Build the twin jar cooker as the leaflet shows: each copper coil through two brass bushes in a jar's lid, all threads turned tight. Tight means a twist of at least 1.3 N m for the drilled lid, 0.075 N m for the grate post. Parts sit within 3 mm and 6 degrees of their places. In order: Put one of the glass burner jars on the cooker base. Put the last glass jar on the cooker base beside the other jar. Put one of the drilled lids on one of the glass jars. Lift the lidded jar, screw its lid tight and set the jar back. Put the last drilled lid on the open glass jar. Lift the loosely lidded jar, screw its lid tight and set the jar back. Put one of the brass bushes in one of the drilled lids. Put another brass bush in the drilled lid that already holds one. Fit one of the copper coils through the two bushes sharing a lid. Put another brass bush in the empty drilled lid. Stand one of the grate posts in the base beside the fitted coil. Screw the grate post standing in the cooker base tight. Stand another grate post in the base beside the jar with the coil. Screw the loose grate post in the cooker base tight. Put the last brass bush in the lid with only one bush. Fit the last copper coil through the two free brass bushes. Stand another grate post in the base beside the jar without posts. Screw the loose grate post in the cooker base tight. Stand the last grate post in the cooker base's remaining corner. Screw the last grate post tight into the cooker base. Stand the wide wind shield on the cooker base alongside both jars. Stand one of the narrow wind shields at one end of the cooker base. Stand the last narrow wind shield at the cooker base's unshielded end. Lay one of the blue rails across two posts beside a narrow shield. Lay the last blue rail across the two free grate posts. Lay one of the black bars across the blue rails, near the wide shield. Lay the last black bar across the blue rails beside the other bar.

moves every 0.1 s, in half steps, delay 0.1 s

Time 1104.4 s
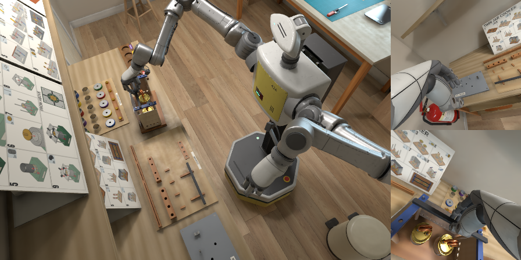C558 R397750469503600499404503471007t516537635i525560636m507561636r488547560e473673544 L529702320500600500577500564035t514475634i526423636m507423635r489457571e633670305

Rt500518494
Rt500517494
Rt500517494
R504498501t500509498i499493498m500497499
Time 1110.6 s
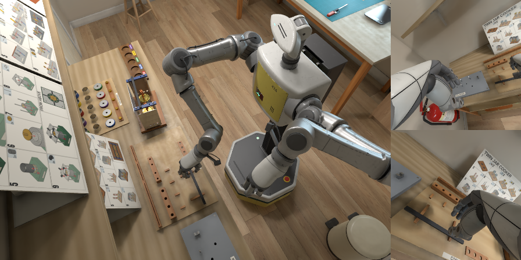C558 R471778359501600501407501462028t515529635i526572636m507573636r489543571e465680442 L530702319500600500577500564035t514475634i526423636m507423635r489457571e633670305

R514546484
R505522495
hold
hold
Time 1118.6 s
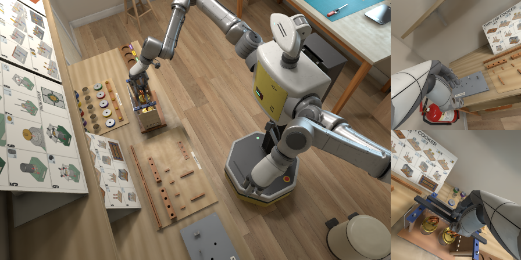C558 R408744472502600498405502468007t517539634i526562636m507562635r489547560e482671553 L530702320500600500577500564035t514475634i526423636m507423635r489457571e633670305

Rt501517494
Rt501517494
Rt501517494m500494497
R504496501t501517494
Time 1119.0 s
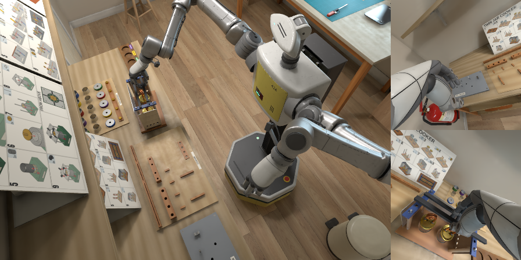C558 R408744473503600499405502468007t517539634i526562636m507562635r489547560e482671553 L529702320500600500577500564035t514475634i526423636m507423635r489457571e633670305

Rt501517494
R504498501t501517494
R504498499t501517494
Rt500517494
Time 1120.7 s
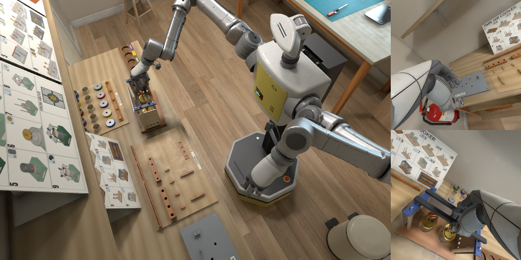C558 R408748473502600498405501468007t517539634i526562636m507562635r489547560e481672553 L529702320500600500577500564035t514475634i526423636m507423635r489457571e633670305

R504500502t500517494
Rt500517494
R501500504t500517494
R500500502t500517494
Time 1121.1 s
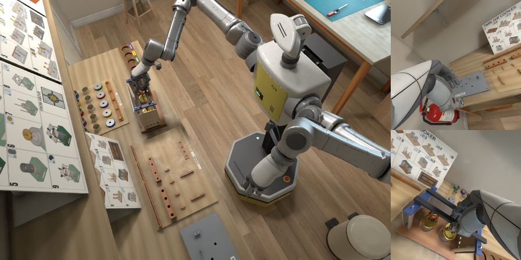C558 R409749473502600498405501468007t517539634i526562636m507562635r489547560e481673554 L530702320500600500577500564035t514475634i526423636m507423635r489457571e633670305

R500500500t500517494
R500500498t500517494
R502502498t500517494m499494498
R504506501t500517494
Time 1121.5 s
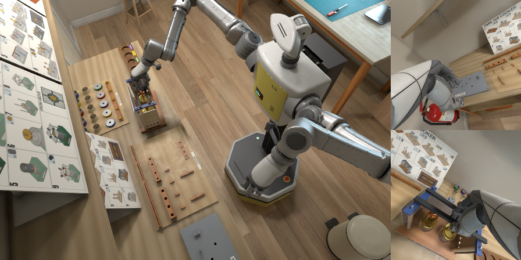C558 R408749473502600498405501468007t517539634i526561636m507562635r489547560e481673553 L530702320500600500577500564035t514475634i526423636m507423635r489457571e633670305

R504506502t500517494
Rt500517494
Rt500517494i498490496
Rt500517494
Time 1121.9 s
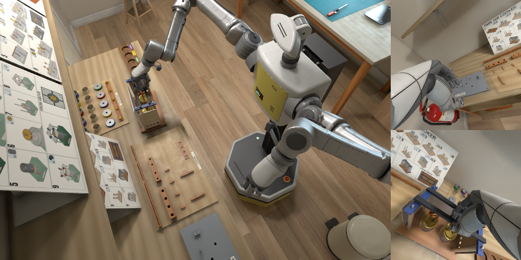C558 R409750473502600498405501468007t517539634i526561636m506562635r489547560e481673553 L530702320500600500577500564035t514475634i526423636m507423635r489457571e633670305

Rt500517494
Rt500517494
Rt500517494
R500498502500502500500t499517494
Rt499517494
Rt499517494
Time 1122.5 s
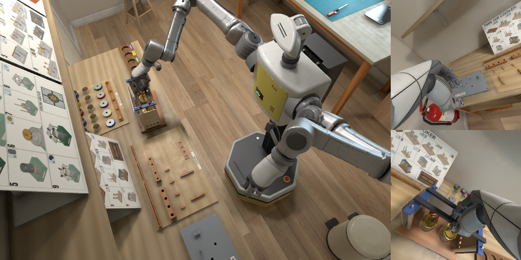C558 R408750473502600498405501469007t517539634i526561636m506562635r489547560e481673553 L530702320500600500577500564035t514475634i526423636m507423635r489457571e633670305

R500500500500502500500t499517494
Rt499517494
Rt499517494
Rt499517494
R502502500500498500500t499517494
R504502502t499517494
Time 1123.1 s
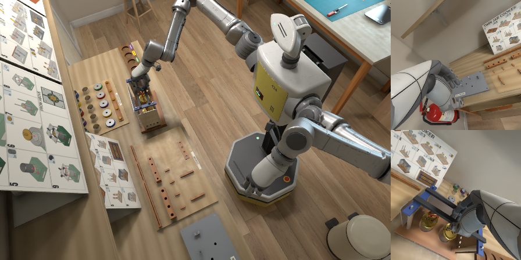C558 R408750473502600498405501470007t517539634i526561636m506562635r489547560e481673553 L530702320500600500577500564035t514475634i526423636m507423635r489457571e633670305

Rt499517494
Rt499517494
Rt499517494
Rt499517494
R502500500t499517494
Rt499517494
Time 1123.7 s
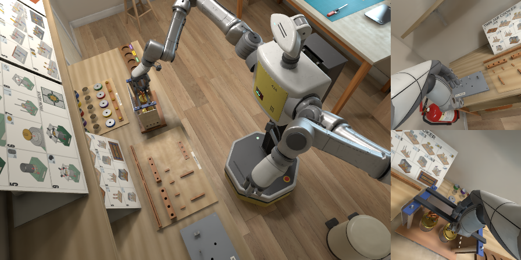C558 R408750473502600498405501469007t517539634i526561636m506562635r489547560e481673553 L530702320500600500577500564035t514475634i526423636m507423635r489457571e633670305

Rt498517494
Rt498517494
R504500499t498517494
Rt498517494
Rt498517494m500493497
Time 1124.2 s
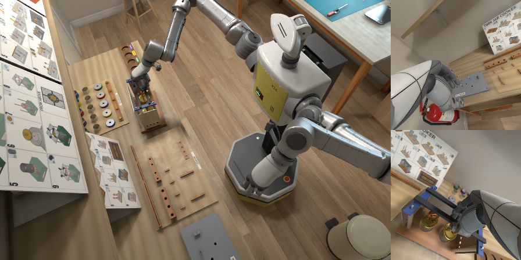C558 R408750473502600498405501469007t517539634i526561636m506562635r489547560e481673553 L530702320500600500577500564035t514475634i526423636m507423635r489457571e633670305

Rt498517494
R502500500t498517494
Rt498517494
Rt498517494
Rt498517494
Rt498517494
Rt498517494
Rt498517494
Rt498517494i499490497
Rt498517494
Rt498517494
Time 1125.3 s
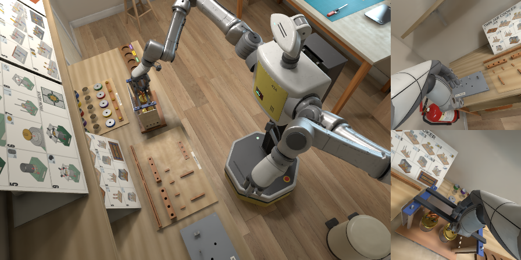C558 R408750473502600498405501469007t517539634i527561636m507562635r489547560e481673553 L530702320500600500577500564035t514475634i526423636m507423635r489457571e633670305

R502498500t498517494i498491496
Rt498517494
R502498498t498517494
Rt498517494i497491497
R502498498500502500500t498517494
Rt498517494
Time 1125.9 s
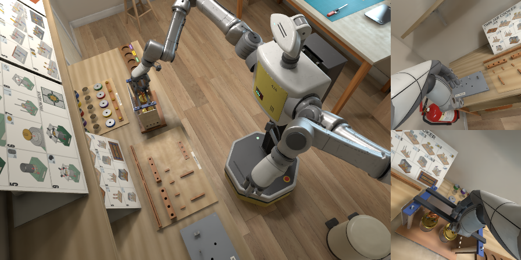C558 R408750473502600498405501469007t517539634i527561636m507562635r489547560e481673553 L530702320500600500577500564035t514475634i526423636m507423635r489457571e633670305

R500498500t498517494
Rt498517494
R500498500500502502500t498517494
Rt498517494
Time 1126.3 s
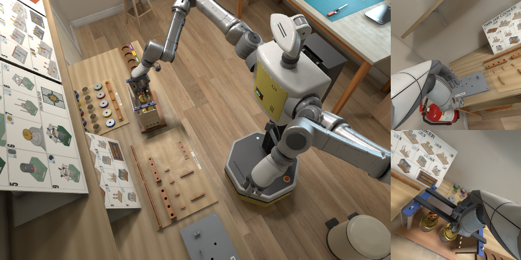C558 R408750473502600498405502470007t517539634i526562636m507562635r489547560e480673553 L530702320500600500577500564035t514475634i526423636m507423635r489457571e633670305

R504498502t498517494
Rt498517494
Rt498517494
R502498500498498500500t498517494
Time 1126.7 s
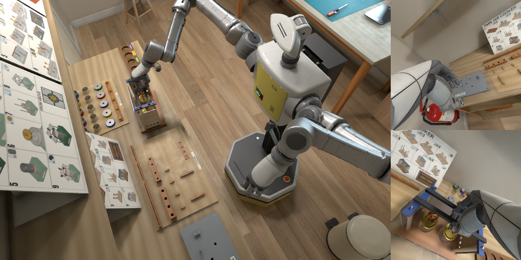C558 R408751473501600498404501471007t517539634i526562636m507562635r489547560e480673553 L530702320500600500577500564035t514475634i526423636m507423635r489457571e633670305

Rt498517494
R504498501500500500500t498517494
Rt498517494
Rt498517494
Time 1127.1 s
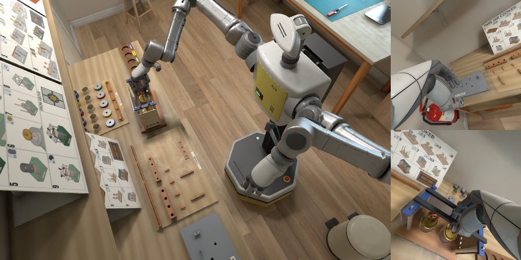C558 R408751473502600497405501470007t517539634i526562636m507562635r489547560e480674553 L530702320500600500577500564035t514475634i526423636m507423635r489457571e633670305

Rt498517494
Rt498516494
R504498502500498500500t498516494
Rt498517494
Rt498516494
